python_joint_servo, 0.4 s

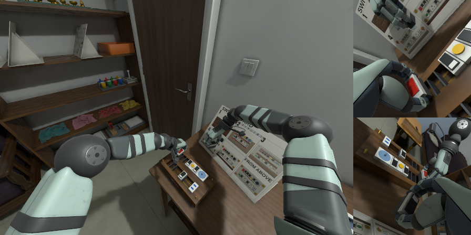R joints 125 43 25 71 24 -66 -128, 522 -335 901, 0 0 -100, 0 100 0, 38, tips 13 14 104, 20 65 105, 5 65 105, -8 37 47. L joints 117 -14 36 75 3 -8 -45, 547 -154 861, 12 -2 -99, -45 89 -7, 38, tips 12 -13 104, 20 -64 105, 5 -64 105, -8 -36 47. Torso joints 664. Base. Camera 140 -25 1413, 78 -21 -59, -26 -97 0
right.servo_j([2.176, 0.756, 0.434, 1.233, 0.417, -1.158, -2.237])
right.gripper.move(0.038)
right.move_thumb(0.013, 0.014, 0.104)
right.move_index(0.020, 0.065, 0.105)
right.move_middle(0.005, 0.065, 0.105)
right.move_ring(-0.008, 0.037, 0.047)
left.servo_j([2.045, -0.253, 0.624, 1.300, 0.047, -0.147, -0.787])
left.gripper.move(0.038)
left.move_thumb(0.012, -0.013, 0.104)
left.move_index(0.020, -0.064, 0.105)
left.move_middle(0.005, -0.064, 0.105)
left.move_ring(-0.008, -0.036, 0.047)
torso.move(0.664)
base.move(0.000, 0.000, 0.000)

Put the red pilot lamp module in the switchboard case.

right.gripper.move(0.023)
right.move_thumb(0.014, 0.027, 0.102)
right.move_index(0.020, 0.059, 0.105)
right.move_middle(0.005, 0.057, 0.103)
left.servo_j([2.019, -0.260, 0.612, 1.289, 0.041, -0.133, -0.794])
left.gripper.move(0.023)
left.move_thumb(0.014, -0.028, 0.102)
left.move_index(0.019, -0.056, 0.104)
left.move_middle(0.005, -0.058, 0.103)
